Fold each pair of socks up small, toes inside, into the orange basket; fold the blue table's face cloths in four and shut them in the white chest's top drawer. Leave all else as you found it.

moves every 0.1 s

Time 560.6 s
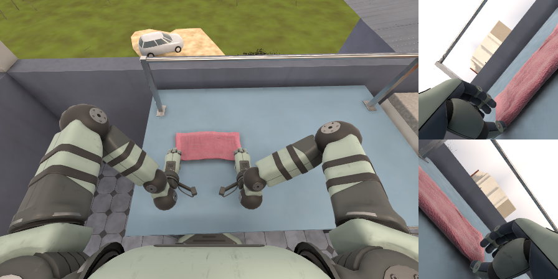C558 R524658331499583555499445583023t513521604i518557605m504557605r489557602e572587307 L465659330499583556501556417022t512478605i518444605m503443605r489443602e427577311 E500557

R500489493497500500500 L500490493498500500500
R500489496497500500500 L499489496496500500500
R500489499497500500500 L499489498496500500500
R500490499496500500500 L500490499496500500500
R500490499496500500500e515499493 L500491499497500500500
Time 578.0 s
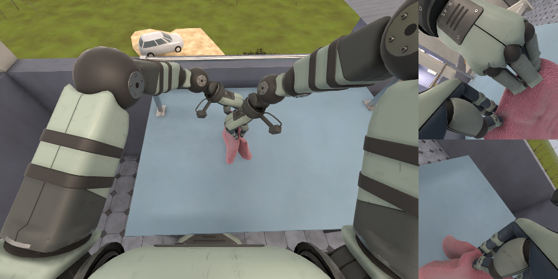C558 R519619333520598504402520500003t511526605i518540605m502542606r489540603e547516288 L519620354519598504402519500002t513471604i519456606m504456607r489461602e459542305 E500557

R499500499
hold
hold
hold
hold
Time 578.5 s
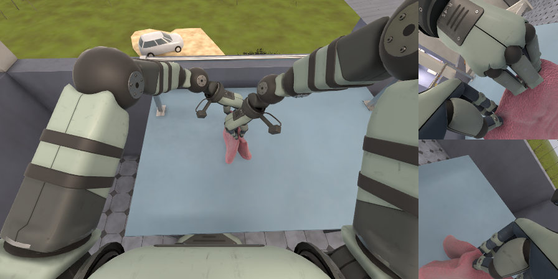C558 R519620333520598504402520500003t511526605i518540605m502542606r489540603e547517289 L519620354519598504402519500002t513471604i519456606m504456607r489461602e459542305 E500557

hold
hold
hold
hold
B498497500
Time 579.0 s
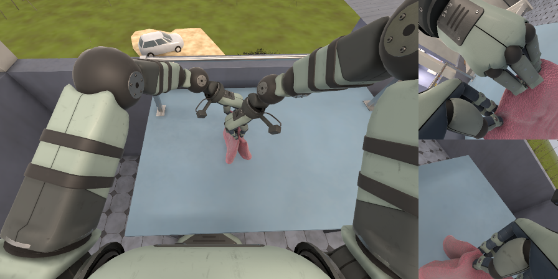C558 R519620333520598504402520500003t511526605i518540605m502542606r489540603e547517289 L519620354519598504402519500002t513471604i519456606m504456607r489461602e459542305 E500557

B493492500
B488486500
B484481501
B479475501
R502499498 B475470501
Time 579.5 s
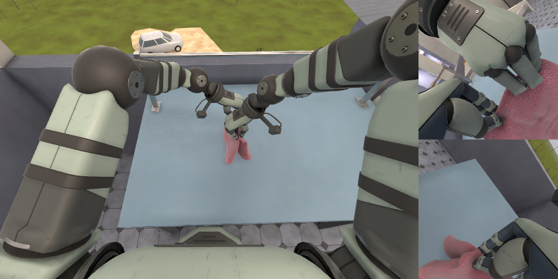C558 R520620333520598504402520500003t511526605i518540605m502542606r489540603e546516289 L519620354520598504402520500002t513471604i519456606m504456607r489461602e458541305 E500557

B471465500
B467461500
B464457501
B461454501
B459451501
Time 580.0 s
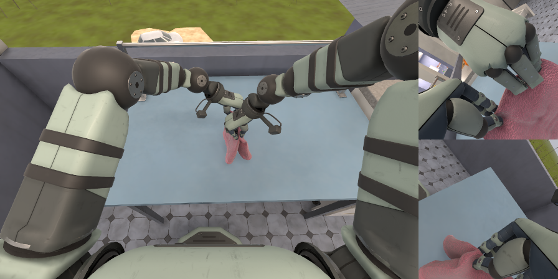C558 R519620333520598504402520500003t511526605i518540605m502542606r489540603e544516290 L519620354519598504402519500002t513471604i519456606m504456607r489461602e457542307 E500557

B457448501
B455446501
B453444501
B453444501
B454444501
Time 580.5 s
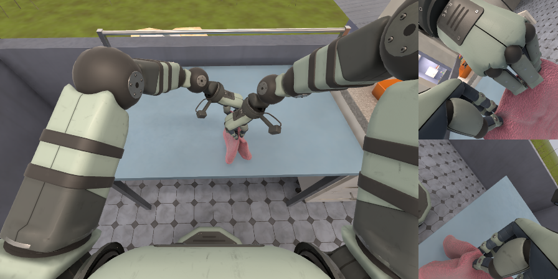C558 R519620333520598504402520500003t511526605i518540605m502542606r489540603e543516291 L519620354519598504402519500002t512471604i519456606m504456607r489461602e456542307 E500557

B454445501
B454446501
B456447501
B458449501
B460452501
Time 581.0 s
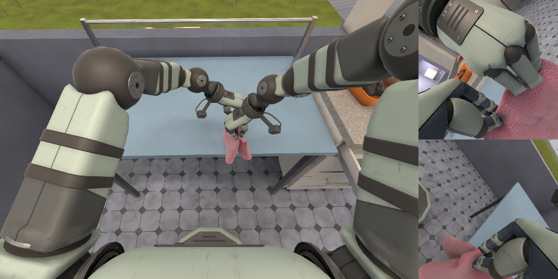C558 R519620333520598504402520500003t511526605i518540605m502542606r489540603e544517291 L519620354519598504402519500002t512471604i519456606m504456607r489461602e456542307 E500557

B463456501
B466459501
B470464501
B474469501
B477473500
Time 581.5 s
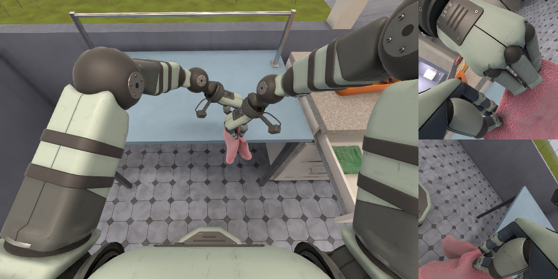C558 R519620333520598504402520500003t511526605i518540605m502542606r489540603e544517290 L519620354519598504402519500002t512471604i519456606m504456607r489461602e457542307 E500557

B481478500
B486484500
B491490501
B496495500
B500497500
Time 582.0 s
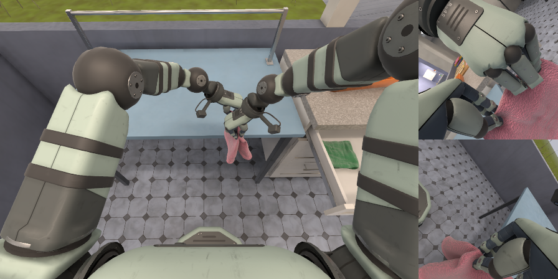C558 R519620334520598504402520500003t511526605i518540605m502542606r489540603e546517289 L518620355519598504402519500002t512471604i519456606m504456607r489461602e458542305 E500557

B501495500
B500489500
B500483500
B500477500
B500473500
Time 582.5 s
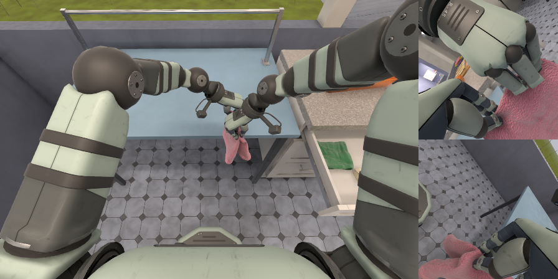C558 R520620333520598504402520500003t511526605i518540605m502542606r489540603e546516289 L519620354520598504402520500002t512471604i519456606m504456607r489461602e458542305 E500557

B500468500
B500463500
B500459500
B500455499
B500452499
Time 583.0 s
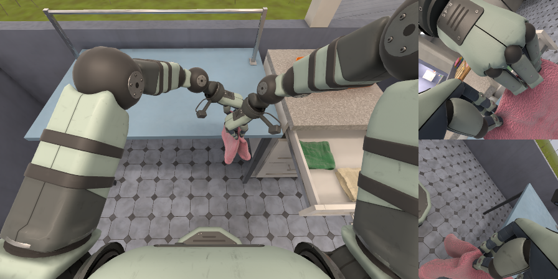C558 R520620333520598504402520500003t511526605i518540605m502542606r489540603e544517289 L519620354520598504402520500002t512471604i519456606m504456607r489461602e457542305 E500557

B500448499
B500444500
B500441500
B500438500
B500436499
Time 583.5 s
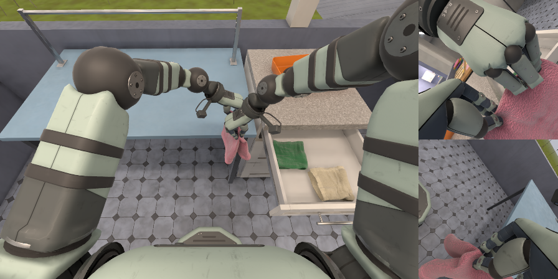C558 R519620333520598504402520500003t511526605i518540605m502542606r489540603e543517289 L519620354519598504402520500002t512471604i519456606m504456607r489461602e456542305 E500557

B500435499
B499433499
B500432500
B500430500
B500431499
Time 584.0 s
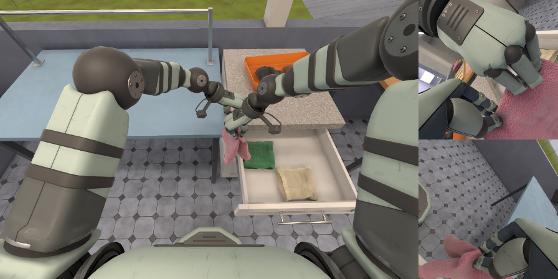C558 R519620333520598504402520500003t511526605i518540605m502542606r489540603e543516289 L519620354519598504402519500002t513471604i519456606m504456607r489461602e455542305 E500557

B500430499
B500431500
Rm502485492 B500432500
B500433499
B500434499
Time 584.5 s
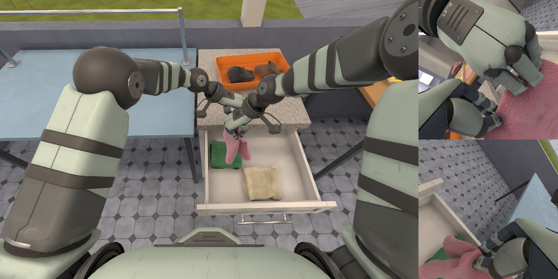C558 R519620333520598504402520500003t511525605i518540605m504541606r489540603e543517289 L519620354519598504402519500002t513471604i519456606m504456607r489461602e456542305 E500557

B500436500
B500439500
B500442499
B500445499
B500448500
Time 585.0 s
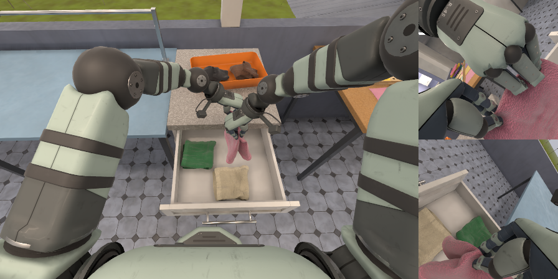C558 R519620333520598504402520500003t511525605i518540605m504541606r489540603e543516289 L519620354519598504402519500002t513471604i519456606m504456607r489461602e456542305 E500557

B500451500
B500456500
B500460499
B500464500
B500469500
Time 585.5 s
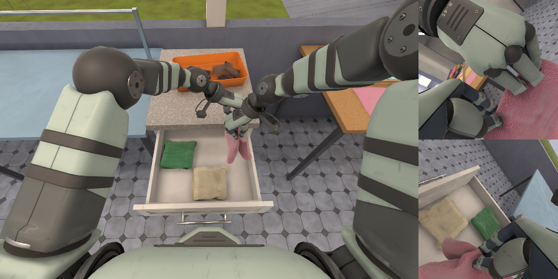C558 R519620333520598504402520500003t511525605i518540605m504541606r489540603e544516289 L519620354519598504402519500002t513471604i519456606m504456607r489461602e457542305 E500557

B500474500
B500479499
B500484500
B500490500
B500495500
